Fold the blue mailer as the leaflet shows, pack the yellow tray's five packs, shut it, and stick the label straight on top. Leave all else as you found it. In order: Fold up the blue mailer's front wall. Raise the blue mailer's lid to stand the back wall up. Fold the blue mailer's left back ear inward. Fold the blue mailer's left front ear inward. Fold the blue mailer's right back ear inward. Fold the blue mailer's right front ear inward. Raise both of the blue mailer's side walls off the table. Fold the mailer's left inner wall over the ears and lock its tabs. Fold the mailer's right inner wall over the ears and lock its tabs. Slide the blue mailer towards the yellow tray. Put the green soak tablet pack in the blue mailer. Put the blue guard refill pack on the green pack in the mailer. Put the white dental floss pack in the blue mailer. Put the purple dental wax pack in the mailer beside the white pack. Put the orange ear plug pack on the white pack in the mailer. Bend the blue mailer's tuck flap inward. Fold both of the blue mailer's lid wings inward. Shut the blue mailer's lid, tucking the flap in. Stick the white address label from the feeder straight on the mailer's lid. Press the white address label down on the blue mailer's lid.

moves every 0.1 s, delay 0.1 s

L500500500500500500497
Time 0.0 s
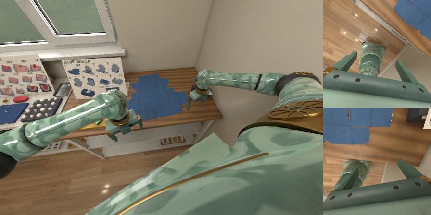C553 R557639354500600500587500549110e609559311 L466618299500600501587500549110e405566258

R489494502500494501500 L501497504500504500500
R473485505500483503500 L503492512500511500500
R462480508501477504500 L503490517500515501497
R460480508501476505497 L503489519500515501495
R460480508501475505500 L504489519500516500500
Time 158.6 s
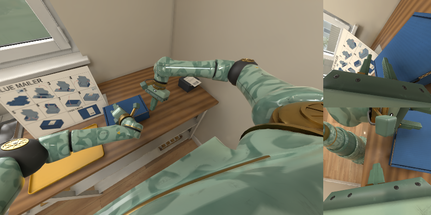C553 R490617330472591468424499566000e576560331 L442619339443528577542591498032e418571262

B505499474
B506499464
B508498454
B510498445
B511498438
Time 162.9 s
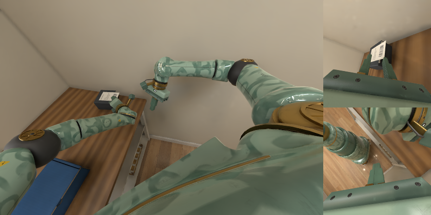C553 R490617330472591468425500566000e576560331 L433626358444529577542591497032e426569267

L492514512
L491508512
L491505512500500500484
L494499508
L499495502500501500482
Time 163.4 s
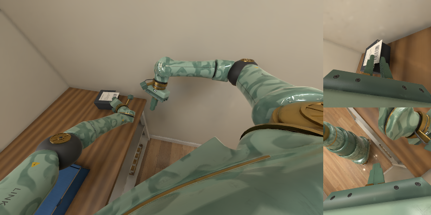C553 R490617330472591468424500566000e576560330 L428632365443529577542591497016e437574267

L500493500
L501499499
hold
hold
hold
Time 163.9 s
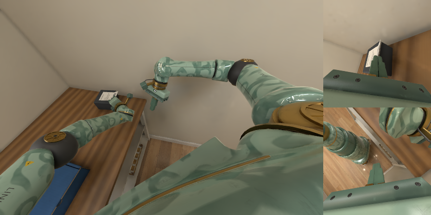C553 R490617330472591468424500566000e576560330 L428629365444528578542591497000e435573267

L503492497
L504482496
L505469495
L503462495
L505465490500503500500
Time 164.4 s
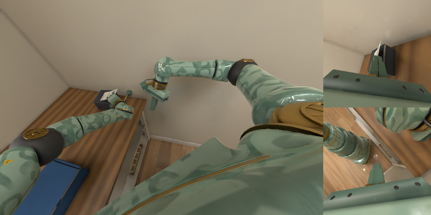C553 R490617330472590468424499566000e576560331 L429620364444529578542591497000e428568268

L508473484500507501500
L512483476501512501500
L516491470501516501500
L517497466501518502500e468489484
L518499465501519502500e472488485
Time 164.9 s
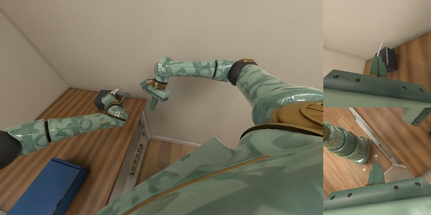C553 R490617330472590468424500566000e576560331 L437610349464528589538591487000e407559261

L519501463501519501500e475491484
L520502461501519501500e477492483
L520503460501519501500e479495482
L519502463501518501500e481501480
L512502477501511501500e487504485
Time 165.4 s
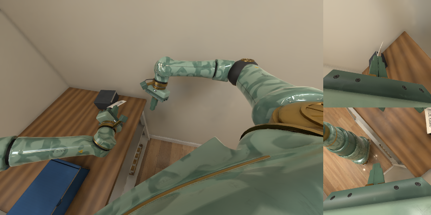C553 R490617330472590468424499566000e576560331 L446611331493526596531592477000e397555254

hold
L501500500500501500500
hold
L500499499
hold
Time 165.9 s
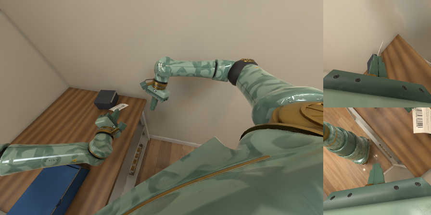C553 R490617330472591468424500566000e576560330 L448612327499526597529593476000e393556250

hold
hold
hold
B499501501
B495505508
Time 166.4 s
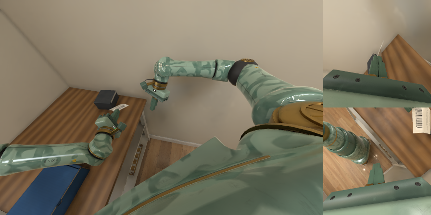C553 R490617330472591468424500566000e576560330 L448611327499526597529593476000e393556250

B486512522
B476519537
B470524547
B468525549
L501500500 B469524547
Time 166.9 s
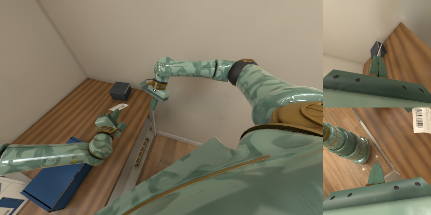C553 R490617331472591468424500566000e579560332 L448611327499526597529593476000e395556255

B475520538
B485513524
B493507512
B494508513
B490517524
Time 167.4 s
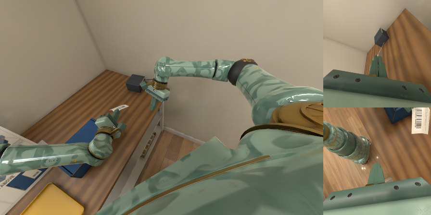C553 R490617330472591468425500566000e576560330 L448612327499526597529593476000e394556250

B485526537
B481531545
B479533548
B480531546
B484525537
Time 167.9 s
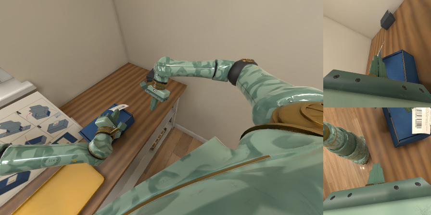C553 R491617330472591468424500566000e579560331 L448612327499526597529593476000e395556254

B490518525
hold
hold
hold
hold
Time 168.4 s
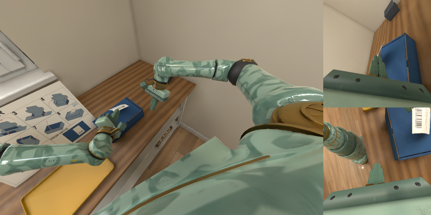C553 R490617330472591468424500566000e576560330 L448612327499526597529593476000e393556249

hold
hold
hold
hold
hold
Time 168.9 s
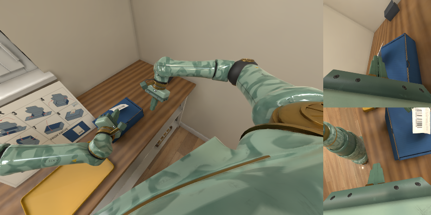C553 R490617330472590468424500566000e576560330 L448612327499526597529593476000e393556250

R496499500 L499501500
R479500508 L497511504500503500500e498509494
R460501516 L495521506500505500500e498515492
R450502518 L495522503e500518492
R448502518 L500519498e502520492
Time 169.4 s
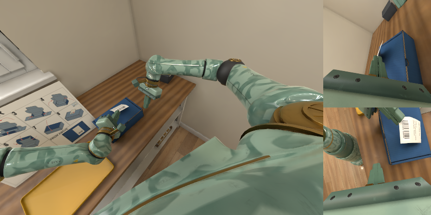C553 R479617335472590468424500565000e566560332 L446617329503526597527593475000e393559248

R449500518 L504516496
R450501517501500500500 L505516495
R452504513 L504516496
R454508504 L502514497
R460514488501500501500 L502508498
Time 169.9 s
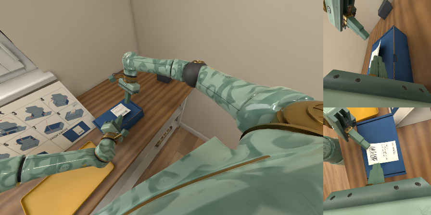C553 R452619343473591467424501565000e534561330 L448627327503526597528593475000e395568246

R468520476 L501502499
R483525481
R496527492
R501522499
R500513500
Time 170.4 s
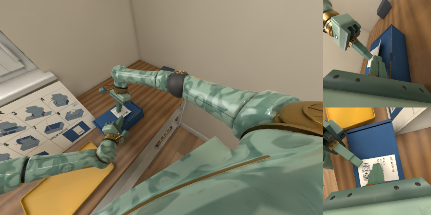C553 R441631336473591467424500565000e520566322 L448628327503526597528593475000e396570246

hold
hold
L500500500500500500500
hold
hold
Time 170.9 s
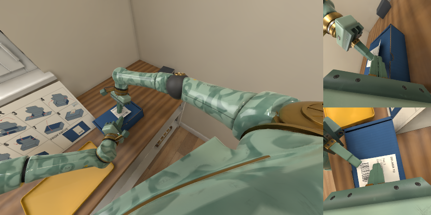C553 R441633336472591468424500565000e519567321 L448629327503527596528592474000e396570246

hold
L500500500500500500500
hold
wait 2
L500499500500500500514
L500499500500500500510
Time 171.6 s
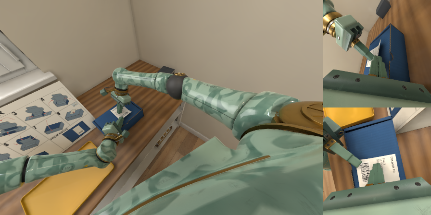C553 R441633336472591468424500565000e519567321 L448629327503527596528592473000e396570246

R500502499 L500501499500500500500
hold
hold
L501498494501500500500
L501494485
